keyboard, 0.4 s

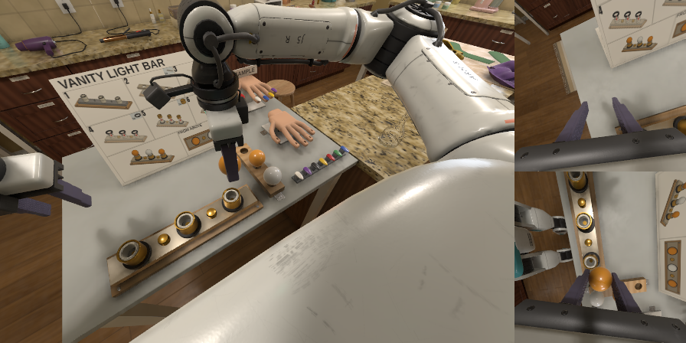R -62 327 274, 0 100 1, -29 -1 96, 51. L -397 342 182, -23 94 25, 92 13 37, 57. Base. Head -32 52. Camera 1331, 0 78 62, 100 0 0

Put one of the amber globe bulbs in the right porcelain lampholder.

R> a2 f11 s31 q5 x4
